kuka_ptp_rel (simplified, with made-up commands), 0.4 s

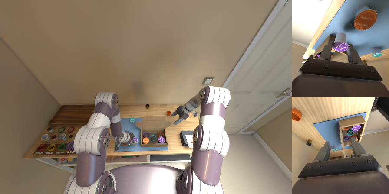R joints 19 51 -2 96 -145 -50 44, 486 -231 219, -1 46 -89, -100 -2 0, 66. L joints -3 47 23 122 -38 -34 -19, 366 93 100, 23 -36 -90, 85 53 0, 49. Torso joints 882. Base. Camera 27 -1 902, 72 0 -69, 0 -100 0

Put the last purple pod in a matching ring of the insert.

R: PTP_REL {A1 -0.07, A2 -0.50, A3 1.26, A4 -0.99, A5 -0.13, A6 -0.19, A7 0.27}
L: PTP_REL {A1 -13.22, A2 -5.90, A3 -5.04, A4 5.20, A5 25.05, A6 3.43, A7 5.41}
L: GRIP(48.0)
